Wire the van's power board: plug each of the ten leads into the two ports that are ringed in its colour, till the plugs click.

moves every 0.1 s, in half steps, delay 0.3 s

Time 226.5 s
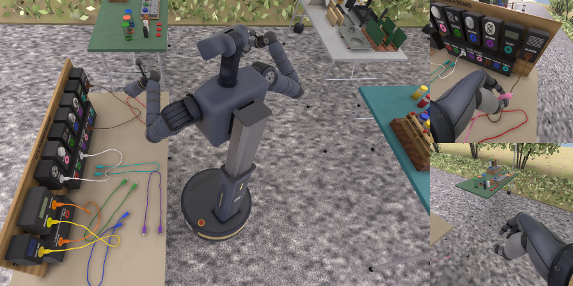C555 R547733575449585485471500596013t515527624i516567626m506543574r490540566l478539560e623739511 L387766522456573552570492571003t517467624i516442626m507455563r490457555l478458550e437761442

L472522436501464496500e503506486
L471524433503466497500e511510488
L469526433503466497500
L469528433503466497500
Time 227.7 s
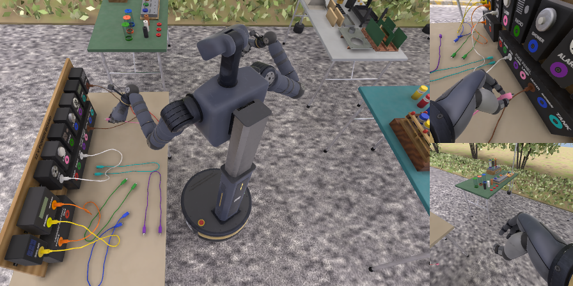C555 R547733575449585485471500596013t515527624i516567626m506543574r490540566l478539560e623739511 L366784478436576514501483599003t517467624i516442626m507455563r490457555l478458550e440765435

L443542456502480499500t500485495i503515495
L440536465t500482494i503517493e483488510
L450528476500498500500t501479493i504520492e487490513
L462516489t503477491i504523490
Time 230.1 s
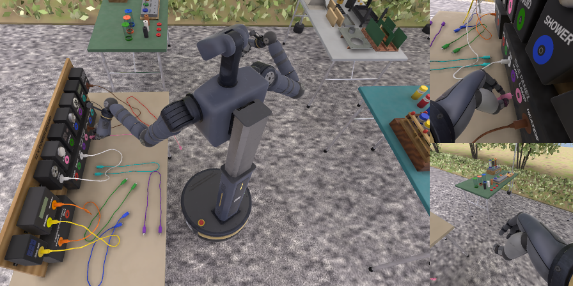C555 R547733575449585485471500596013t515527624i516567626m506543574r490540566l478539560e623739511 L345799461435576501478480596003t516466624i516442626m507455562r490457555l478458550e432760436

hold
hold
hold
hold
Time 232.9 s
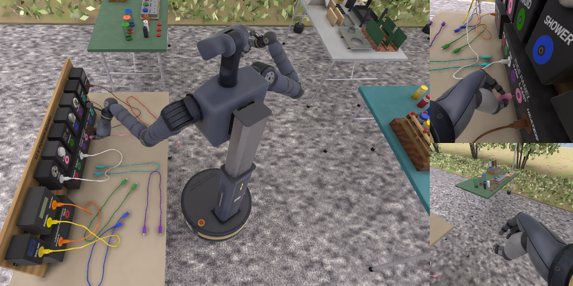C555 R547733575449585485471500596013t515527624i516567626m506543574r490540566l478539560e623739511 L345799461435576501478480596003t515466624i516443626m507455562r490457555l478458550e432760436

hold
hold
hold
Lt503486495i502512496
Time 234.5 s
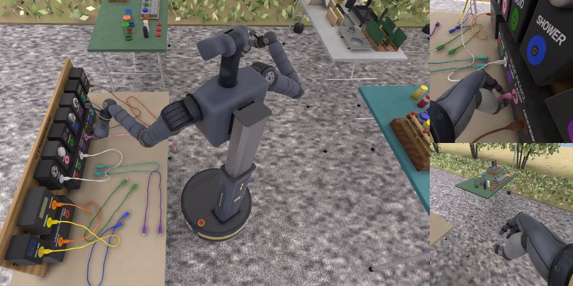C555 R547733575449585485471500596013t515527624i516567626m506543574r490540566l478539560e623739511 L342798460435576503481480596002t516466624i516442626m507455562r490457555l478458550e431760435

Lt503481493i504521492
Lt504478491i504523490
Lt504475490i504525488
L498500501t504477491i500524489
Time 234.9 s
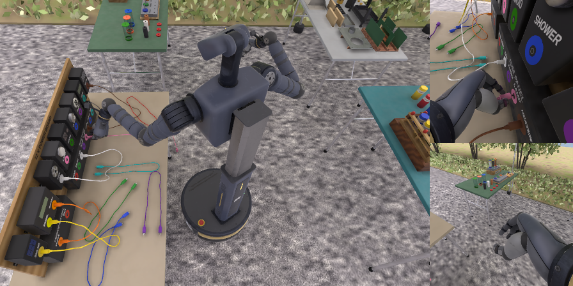C555 R547733575449585485471500596013t515527624i516567626m506543574r490540566l478539560e623739511 L341798461435576502480480596002t515465624i516442626m507455562r490457555l478458550e430759436

L504500501500502500500t505480492i501521490
L510500500t506481493i502519492
L514500501500502500500t505484495i499516494
L512500503500502502500t505486495i496514494
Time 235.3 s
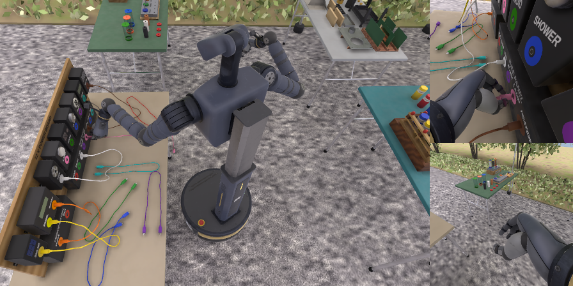C555 R547733575449585485471500596013t515527624i516567626m506543574r490540566l478539560e623739511 L341798460435576502480480596001t514465624i518443626m507455562r490457555l478458550e430759436

L508500502t504492498i500508498
Lt502493498i501507498m500500501r500500501l501500501
L500500498t500493498
Lm500500502l501501501
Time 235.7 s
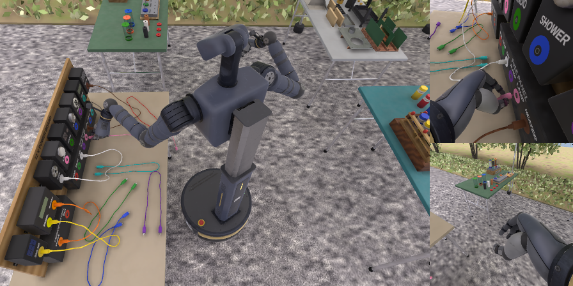C555 R546733575449585485471500596013t515527624i516567626m506543574r490540566l478539560e623739511 L344798461435576503481480596002t518466624i516442626m507455562r490457555l478458550e432761435

L500500500t499493498r500500501
hold
hold
hold
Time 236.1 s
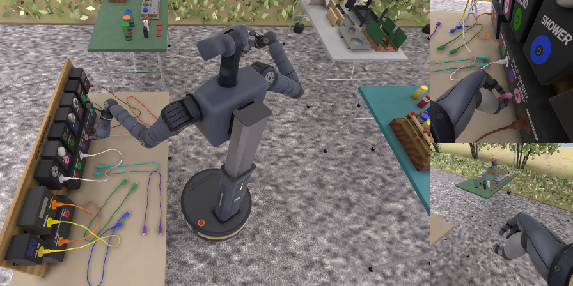C555 R546733575449585485471500596013t515527624i516567626m506543574r490540566l478539560e623739511 L344799461435576503481480596003t518466624i516442626m507455563r490457556l478458552e432761434

L502500499500518500500
L503500497500532502500
L501500494500526502500m500501501l500500501
L495500497
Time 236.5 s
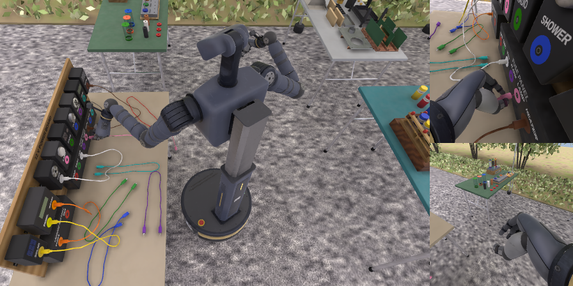C555 R546733575449585485471500596013t515527624i516567626m506543574r490540566l478539560e623739511 L344798461435576504483480596003t517466624i516442626m507455564r490457557l478459552e432761434

L490500500t500494498r500501501
L485500501
L486500499500498500500
L490500498500496500500
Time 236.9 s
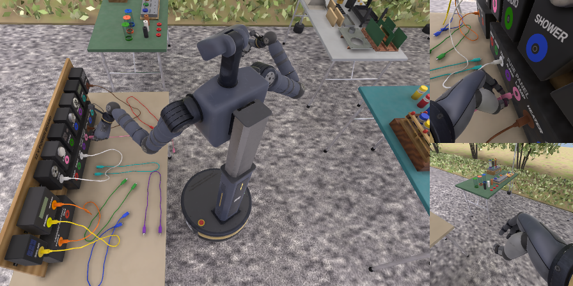C555 R547733574449585485471500596013t515527624i516567626m506543574r490540566l478539560e623739511 L343798460435575513497480598002t517466624i516442626m507456565r490457557l478459552e434764428

L494498499
Lt501491498i501508497
Lt502490497i502510496m500499499r500499499l500500499
Lt502489497i502511496r500499498
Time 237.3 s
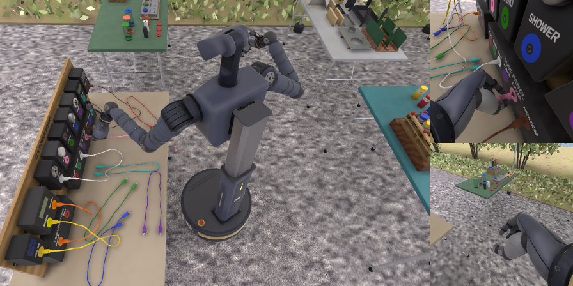C555 R547733575449585485471500596013t515527624i516567626m506543574r490540566l478539560e623739511 L341798460435575512496480598003t516466624i516442626m507456565r490458558l478459553e433763429

Lt502487496i502513496m500499498
hold
Lt503485495i503514495l501499499
hold
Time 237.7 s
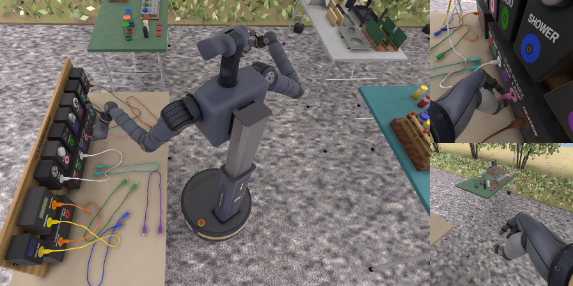C555 R547733575449585485471500596013t515527624i516567626m506543574r490540566l478539560e623739511 L341798460435575512496480598003t515466624i516442625m507455564r490457557l478459552e433762429

hold
hold
hold
hold
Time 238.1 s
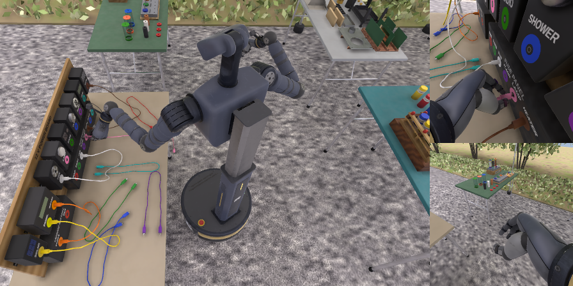C555 R547733575449585485471500596013t515527624i516567626m506543574r490540566l478539560e623739511 L341798460435575512496480598002t516465624i517442626m507455563r490457556l478458551e433762429

L496502501500498500500t503484494i501517493
L494502501t503480493i502521491
L489500502500494498500t504479492
L487500501500490498500
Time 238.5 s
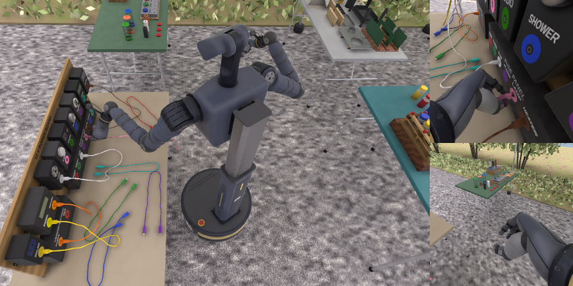C555 R547733575449585485471500596013t515527624i516567626m506543574r490540566l478539560e623739511 L341798460435575512495480598002t516465624i517442626m507455563r490457556l478458551e433762429

L483500502502488499500i502521491
L481500504502490499500
L480500506500494500500t507482493i501523490
Li498525489
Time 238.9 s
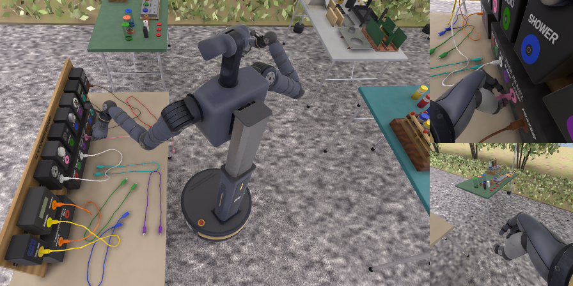C555 R547733575449585485471500596013t515527624i516567626m506543574r490540566l478539560e623739511 L341798460436576509490480598000t514464623i518442626m507455563r490457556l478458551e431761432

Lt509486495i499525489
Lt510486495i503523490
Li502524490
hold
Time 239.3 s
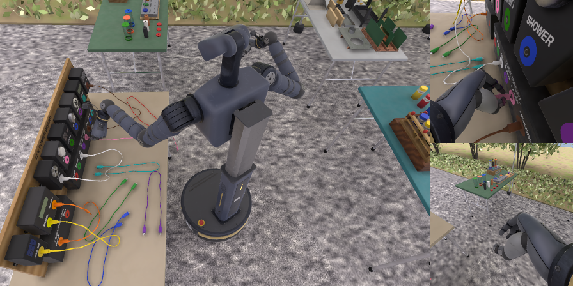C555 R547733574449585485471500596013t515527624i516567626m506543574r490540566l478539560e623739511 L340798460436577506485481597000t513461622i517440626m507455563r490457556l478458551e429759434

hold
hold
hold
R494500501 L486502499
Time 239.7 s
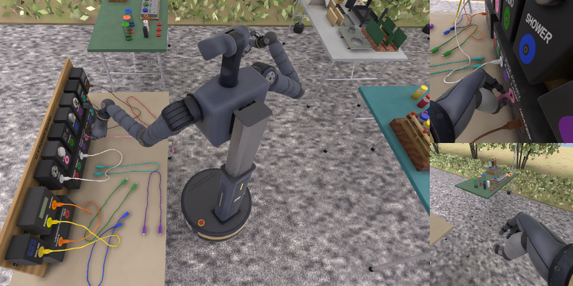C555 R547733575449585485471500596013t515527624i516567626m506543574r490540566l478539560e623739511 L340798461436577506486481597000t516463623i518441626m507455563r490457556l478458551e429759435

Lt507484494i502524490
L485502501
hold
hold
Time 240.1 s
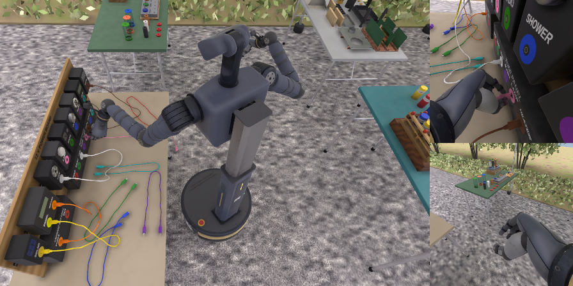C555 R547733575449585485471500596013t515527624i516567626m506543574r490540566l478539560e623739511 L340798460436577506486480597000t516463623i518441626m507455563r490457556l478458551e430759434

hold
R496498499
hold
hold
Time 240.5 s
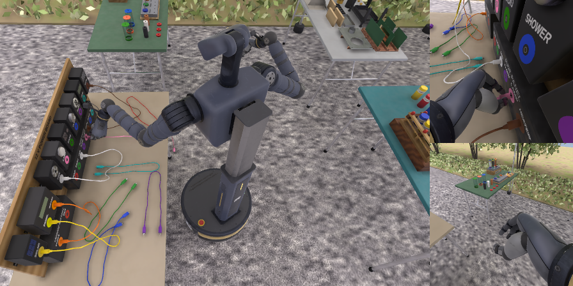C555 R547733575449585485471500596013t515527624i516567626m506543574r490540566l478539560e623739511 L340798461436577506486480597000t516463623i516442626m507455563r490457556l478458551e429759435

hold
hold
hold
hold
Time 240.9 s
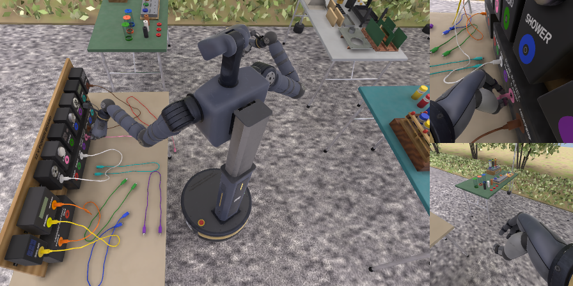C555 R547733575449585485471500596013t515527624i516567626m506543574r490540566l478539560e623739511 L340798461436577506486480597000t516463623i516442626m507455563r490457556l478458551e429759435

hold
hold
hold
hold
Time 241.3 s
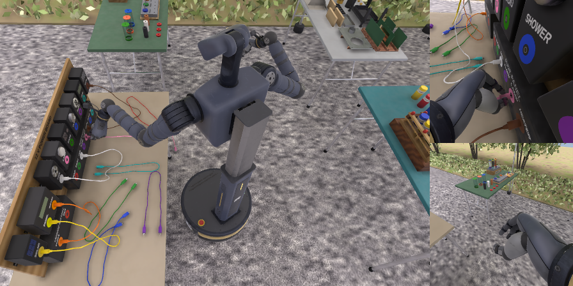C555 R547733575449585485471500596013t515527624i516567626m506543574r490540566l478539560e623739511 L340798461436577506486480597000t516463623i516442626m507455563r490457556l478458551e429759435

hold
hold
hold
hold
